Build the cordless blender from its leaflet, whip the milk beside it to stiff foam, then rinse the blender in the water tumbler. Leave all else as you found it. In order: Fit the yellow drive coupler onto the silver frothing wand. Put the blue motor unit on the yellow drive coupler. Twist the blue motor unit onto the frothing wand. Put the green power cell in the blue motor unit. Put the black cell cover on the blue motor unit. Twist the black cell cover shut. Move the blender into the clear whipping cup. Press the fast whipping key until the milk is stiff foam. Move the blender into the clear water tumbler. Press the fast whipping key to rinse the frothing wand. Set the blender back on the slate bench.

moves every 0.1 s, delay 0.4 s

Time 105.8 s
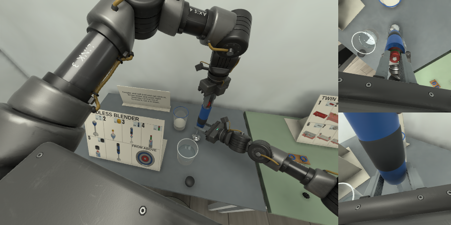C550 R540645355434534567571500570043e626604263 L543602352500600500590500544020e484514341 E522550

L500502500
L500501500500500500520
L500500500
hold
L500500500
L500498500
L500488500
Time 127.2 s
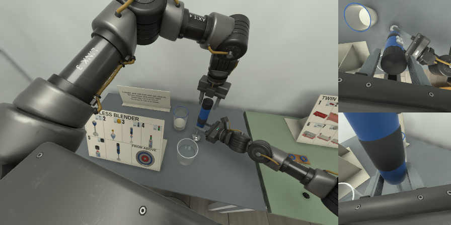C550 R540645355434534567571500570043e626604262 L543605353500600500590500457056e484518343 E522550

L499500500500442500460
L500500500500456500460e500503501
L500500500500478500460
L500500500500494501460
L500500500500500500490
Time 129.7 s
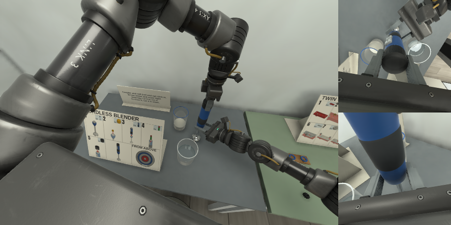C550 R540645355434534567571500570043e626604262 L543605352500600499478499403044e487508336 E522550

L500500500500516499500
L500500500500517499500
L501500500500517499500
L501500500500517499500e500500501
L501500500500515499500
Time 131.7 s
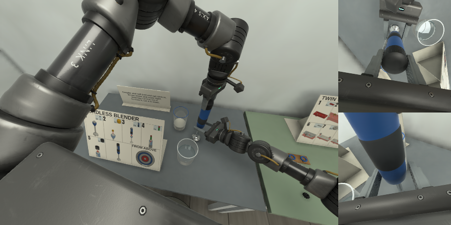C550 R540645355434534567572500570063e626605262 L543605352500600500425500434044e487508336 E522550

R500486500
R500477501
R500472501
R500472500500500499500
R500476500
R499483500
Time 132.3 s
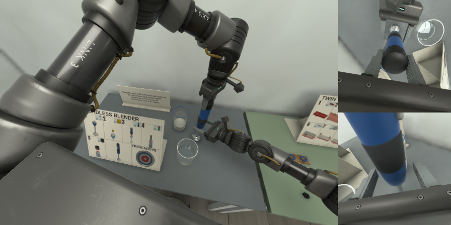C550 R540643355434534568572500570072e626604262 L543605352500600500425500434044e487508336 E522550

hold
hold
hold
R500500500500500500460
R500500500500500500460
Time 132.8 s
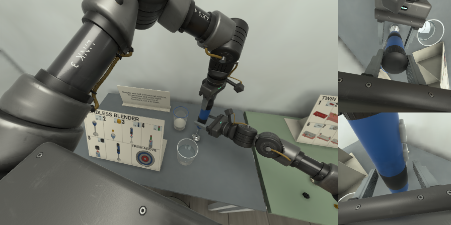C550 R540631355435534568572499569072e630598264 L543605352500600500425500434044e487508336 E522550

R500500500500500500460
R500500500500500500460
R500500500500500500460
R500500500500500500490
R500500500500500500490
R500500500500500500490
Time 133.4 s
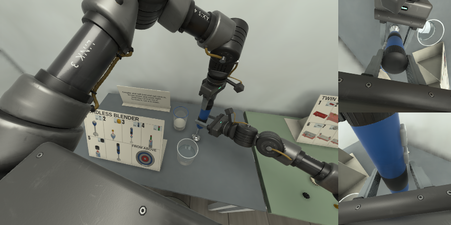C550 R540630355435534568572500569052e630597264 L543605352500600500425500434044e487508336 E522550

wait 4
L500500500500500501520
hold
hold
hold
L500493500
L500481500
L497471502500498499500
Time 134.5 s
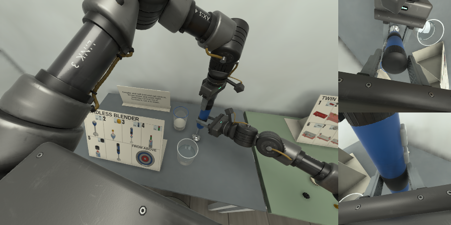C550 R540630355435534568572500569044e630597264 L543605352499600500425499434059e487508336 E522550

L492468505500494500500
R500493500 L481471513500486500500
R500482501 L467475524500475500500
R499464502 L453480533500466500500
R497451503 L445484537500461500500
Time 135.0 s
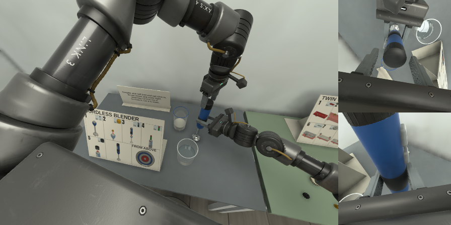C550 R540630355435534568572500570044e629597264 L543599353499600500425499433064e486505334 E522550

R494443504 L442489538500459500500
R492439506 L441491539501457500500e457500513
R488440509 L442494540501457500500e460502511
R484444515 L443496540500457500500
R476452522500499500500e483466533 L443499540500458500500
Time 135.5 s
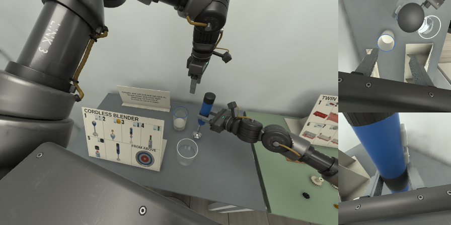C550 R540619356435535568572500569044e631591266 L525587365500600500462500408064e469499339 E522550

R468461529e474471537 L443502540500458501500
R462475534501499500500e465481538 L444506539500459501500
R461491535501499501500e461494534 L448510536500462500500
R467501531 L458513528501469500500
R476506522 L473516518501480501500
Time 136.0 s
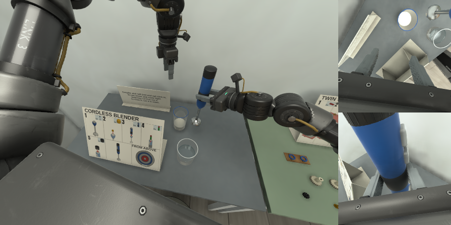C550 R533592362435535567572500570044e629574279 L497584386501600500536500407064e448501345 E522550

R488505512501500500500 L488513508501490501500
R497502503 L497506501
hold
hold
R500499499500500500500 L500499499500500500500
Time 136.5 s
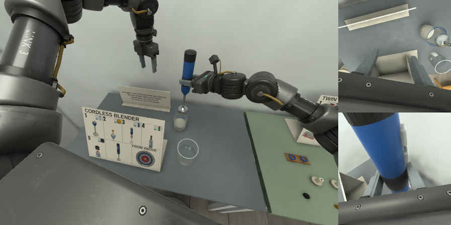C550 R516587378433535566570500571044e613570293 L474590401500600500581499442064e440509349 E522550

hold
hold
hold
hold
R501509498
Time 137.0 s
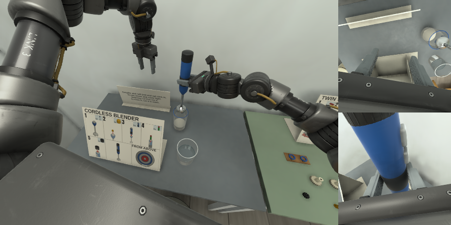C550 R515588379433534566570500571044e611570295 L473591402500600500583500445064e438511351 E522550

R501521499500500500500
R500536499
R500542500
R500548499
R501546499
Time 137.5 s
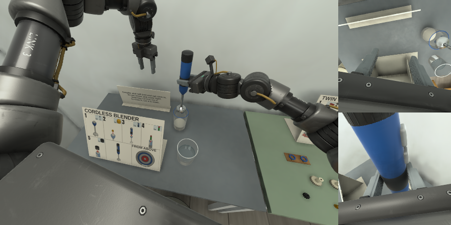C550 R515589379433534566570500571044e611571295 L473592402500600500583500445064e438511350 E522550

R501540498
R500532498
R500527498
R500524499
R500521499
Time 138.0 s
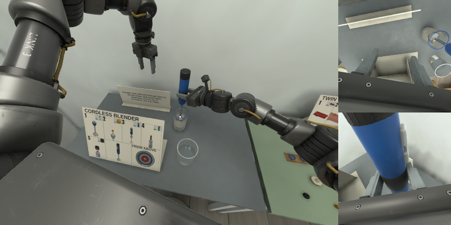C550 R515611380433535566570500571044e608585291 L473592402500600500583500445064e438511350 E522550

R500518499
R500513499
R500508499
R500504499
hold
